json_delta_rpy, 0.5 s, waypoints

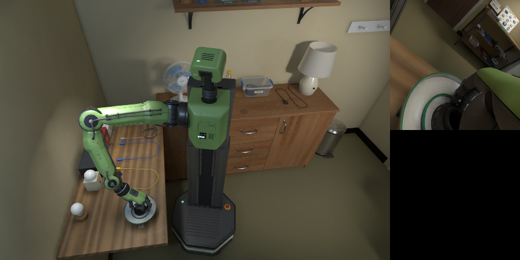R 354 -298 58, 20 -1 -98, -8 100 -2, 54, tips 15 11 124, 24 80 125, 6 80 125, -10 40 66. Base. Camera 886 45 1120, -72 -9 -68, -13 99 0

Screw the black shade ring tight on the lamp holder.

{"arm": {"position": {"x": 1.1, "y": 0.4, "z": -3.9}, "rotation": {"roll": 0.7, "pitch": 11.6, "yaw": -54.0}, "grip": 0.38, "thumb": {"thumb_x": 1.2, "thumb_y": 25.2, "thumb_z": -4.0}, "index": {"index_x": -0.6, "index_y": -12.3, "index_z": -1.3}, "middle": {"middle_x": 0.2, "middle_y": -11.9, "middle_z": -2.2}, "ring": {"ring_x": 0.0, "ring_y": 0.1, "ring_z": -4.6}}, "base": {"forward": 0.1, "left": 0.0, "turn_left": 0.0}}
